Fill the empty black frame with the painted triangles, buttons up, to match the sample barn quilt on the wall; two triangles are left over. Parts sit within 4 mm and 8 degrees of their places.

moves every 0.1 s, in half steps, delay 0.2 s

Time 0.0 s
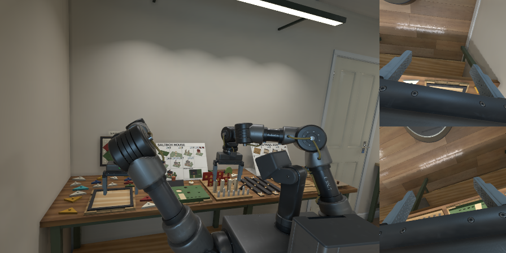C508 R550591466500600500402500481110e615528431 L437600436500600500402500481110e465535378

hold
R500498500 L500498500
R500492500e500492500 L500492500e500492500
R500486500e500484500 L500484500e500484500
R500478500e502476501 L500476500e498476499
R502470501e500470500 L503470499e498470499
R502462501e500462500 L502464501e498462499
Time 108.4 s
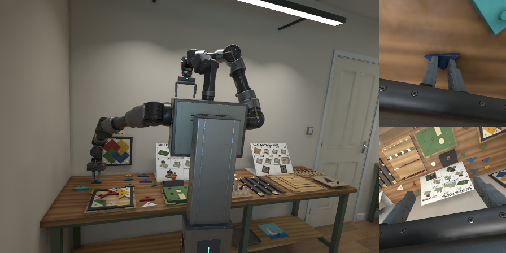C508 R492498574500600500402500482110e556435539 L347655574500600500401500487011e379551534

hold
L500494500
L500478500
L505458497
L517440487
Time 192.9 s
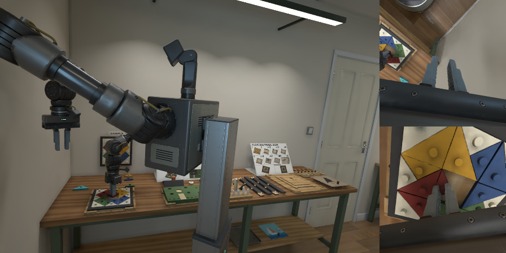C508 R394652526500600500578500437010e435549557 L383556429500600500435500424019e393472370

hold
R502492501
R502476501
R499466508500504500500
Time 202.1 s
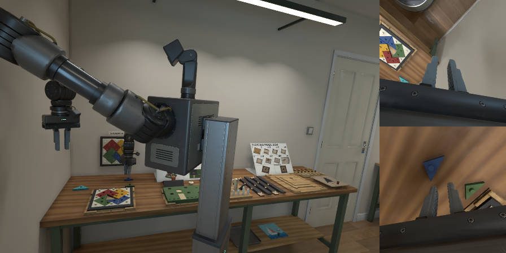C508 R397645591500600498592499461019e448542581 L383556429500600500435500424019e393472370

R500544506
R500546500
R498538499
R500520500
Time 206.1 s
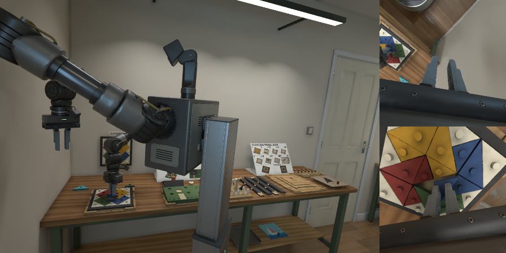C508 R398647517500600500588500452010e435548555 L383556429500600500435500424019e392472370

R500500500500502500500
R500502500
R500506500
R500510500
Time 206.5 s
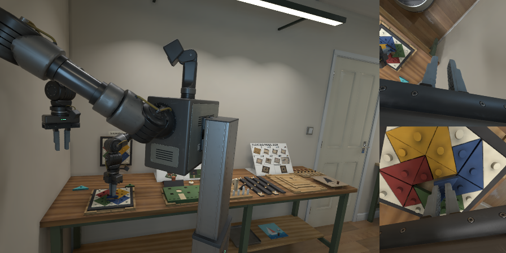C508 R398647517500600500587500451010e435548555 L383556429500600500435500424019e393472370

R500512500
R501512498
R501512498
R503512499
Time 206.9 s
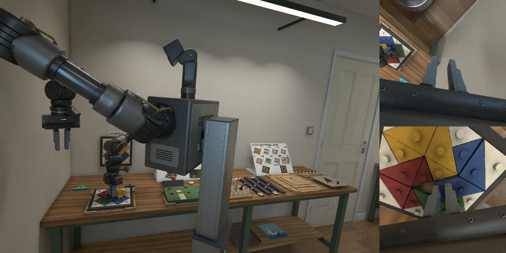C508 R398649517500600500587500451010e435550555 L383556429500600500435500424019e393472370

R503510499
hold
R500502500
hold
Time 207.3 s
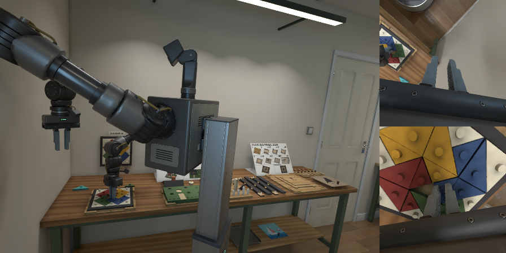C508 R398651517500600500587500451010e435551554 L383556429500600500435500424019e393472370

hold
hold
R500500500500500500510
R500500500500500500509
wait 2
R500492500
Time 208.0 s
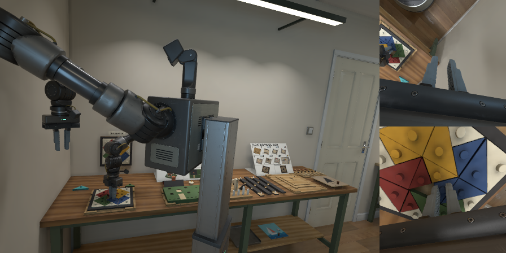C508 R398652517500600500587500451019e435551554 L383556429500600500435500424019e393472370

R500476500
R502466507500498500500
R506468521500492500500
R509476547500480500500
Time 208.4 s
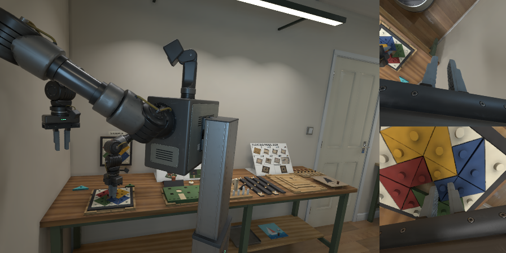C508 R398648517499600500587500451019e435549555 L383556429500600500435500424019e393472370

R514484578500466500500
R518490605500454500500
R520492623500446500500e538464582
R525496633501440498500e541462579
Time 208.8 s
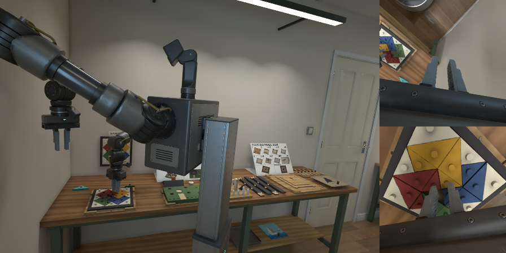C508 R400644530499600500595501470019e439544566 L383557429500600500435500424019e393472370

R524500635500440500500e541466573
R523506626500442500500
R521508615500450500500
R514510589500460500500
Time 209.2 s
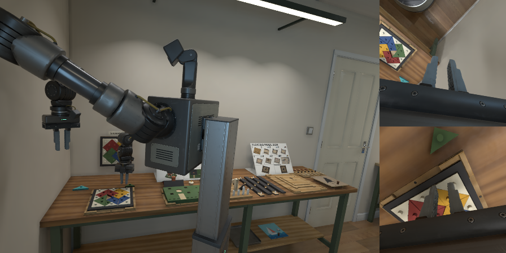C508 R405644556500600500600500509019e447537581 L383557429500600500435500424019e393472370

R511514561500472500500
R506522532502484501500
R503538511
R501544503
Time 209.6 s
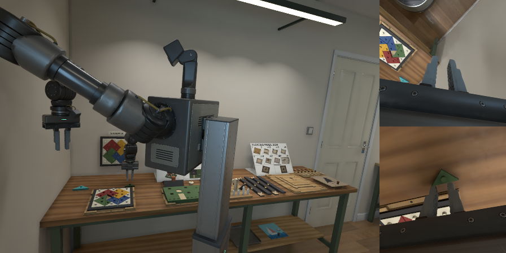C508 R407648570500600500595500531019e451537586 L383556429500600500435500424019e393472370

R500540500500500500500
R500528500
hold
hold
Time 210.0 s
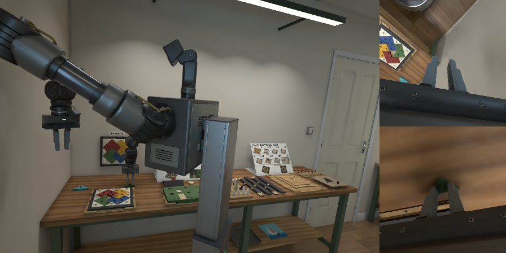C508 R407655570500600500595500531019e450543583 L383556429500600500435500424019e393472370

hold
R500500500500500500481
hold
hold
hold
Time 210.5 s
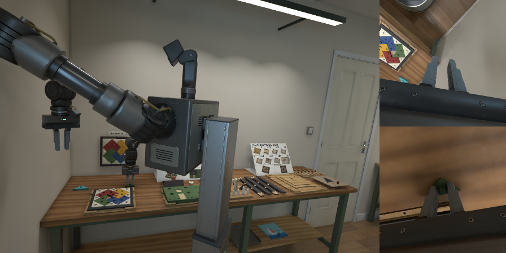C508 R407655570500600500595500531011e450543583 L383556429500600500435500424019e393472370

R500492500
R500476500
R497456495500506500500
R495440484500514500500
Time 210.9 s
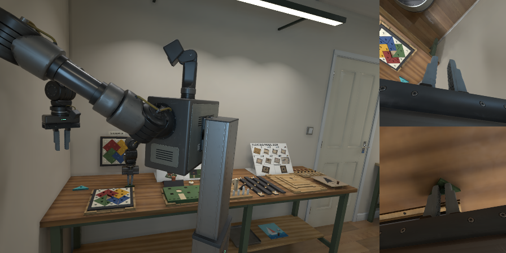C508 R407654570500600500595500531010e451542584 L383556429500600500435500424019e393472370

R491438465500530500500e491462501
R483454444500552500500e482480485
R475474422500570500500e471502467
R470486408498584499500
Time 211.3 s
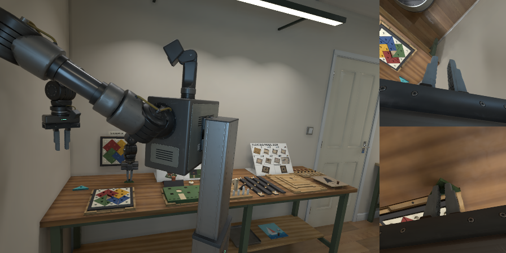C508 R406643566499600500598501517010e450536585 L383556429500600500435500424019e393472370

R468492401498588499500
R469498397498592499500
R469502399500592500500
R469504399500592500500
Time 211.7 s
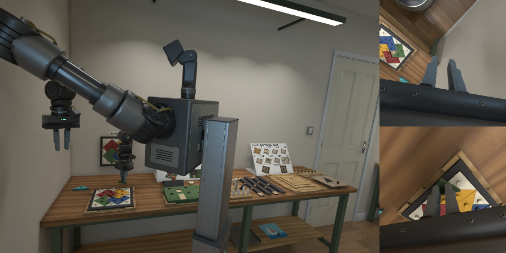C508 R400641548499600500593500462010e443541575 L383556429500600500435500424019e393472370

R471506404500586500500
R474508415500576500500e472526427
R481510432500560500500e477520437
R486514455500542500500
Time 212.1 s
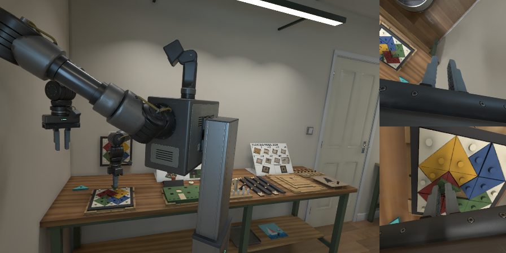C508 R394642528500600500555500417010e437547561 L383556429500600500435500424019e393472370

R493520477500524500500
R499524491499510502500
R501522498
R499512502
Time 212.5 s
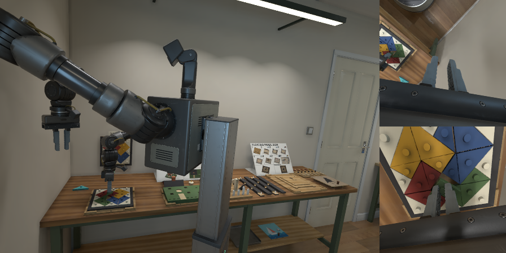C508 R392646520500600500531500405010e435551554 L383557429500600500435500424019e393472370

R499504502500500500500
hold
R501500498
hold
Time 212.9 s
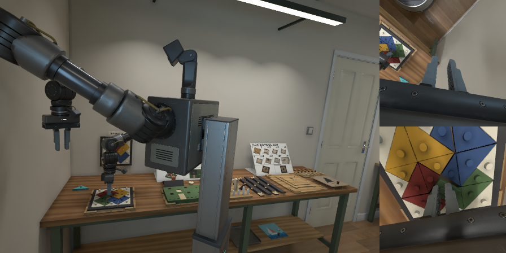C508 R391647520499600500531500405010e435552553 L383556429500600500435500424019e393472370

R502504501
R502508501
R502512501
R500512500
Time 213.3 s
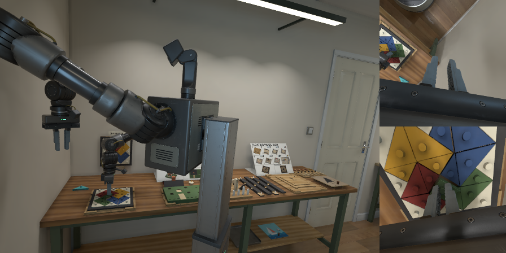C508 R392648520499600500531500405010e435552553 L383556429500600500435500424019e393472370

R500512500
R500512500
R500512500
R500508500
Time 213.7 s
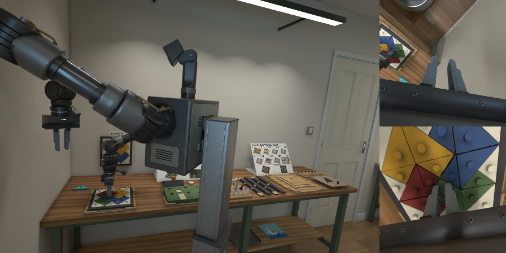C508 R392650520500600500531500405010e436554552 L383556429500600500435500424019e393472370

R500504500
R500502500
hold
hold
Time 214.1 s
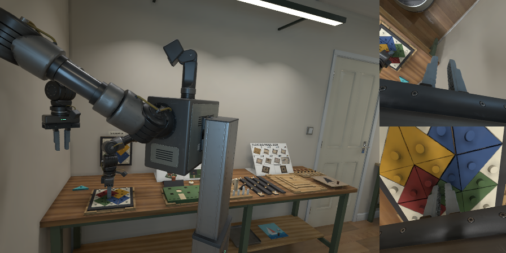C508 R392652520499600500531500405010e436555552 L383556429500600500435500424019e393472370

hold
R500500500500500500510
R500500500500500500509
hold
hold
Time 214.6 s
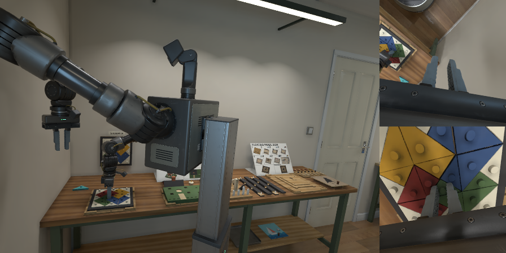C508 R391652520499600500531500405020e436555551 L383556429500600500435500424019e393472370

R502492501
R502476501
R500452500
R500432500
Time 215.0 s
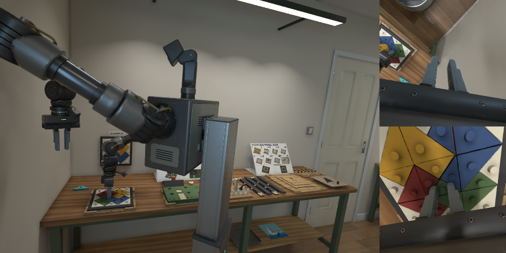C508 R392650520499600500531500405019e436554552 L383557429500600500435500424019e393472370

R500416500e490438524
R500408500e483412520
R499422502e484416511
R502456501e492452506
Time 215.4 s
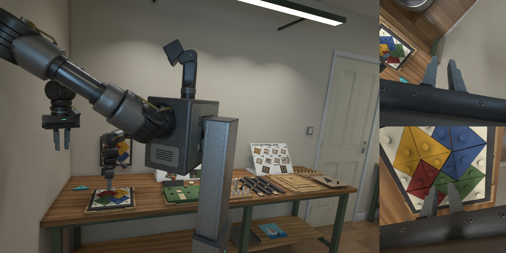C508 R391635520499600500531500405019e434542557 L383556429500600500435500424019e393472370

hold
hold
hold
hold
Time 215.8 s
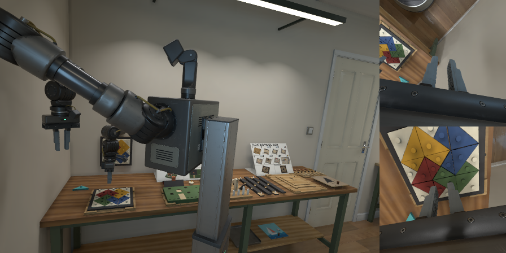C508 R392629520499600500531500405019e433536558 L383556429500600500435500424019e393473370

hold
hold
hold
hold
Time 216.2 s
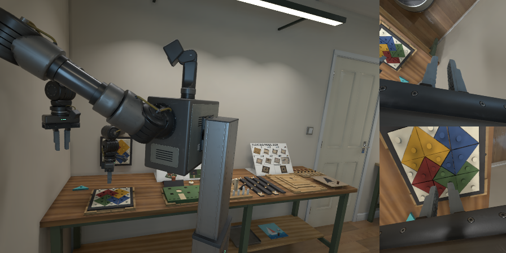C508 R392629520499600500531500405019e433536558 L383556429500600500435500424019e393472370

hold
hold
hold
hold
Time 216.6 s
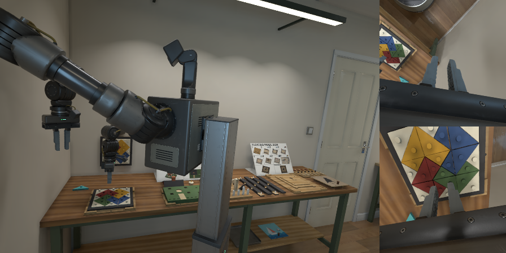C508 R392629520499600500531500405019e433536558 L383556429500600500435500424019e393473370

hold
hold
hold
hold
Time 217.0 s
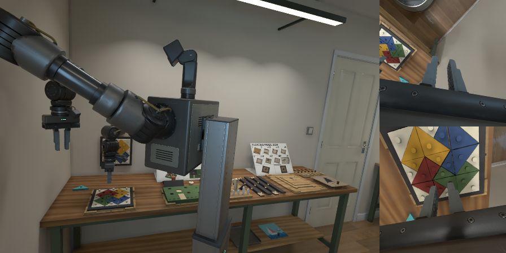C508 R392629520499600500531500405019e433536558 L383556429500600500435500424019e393473370

done
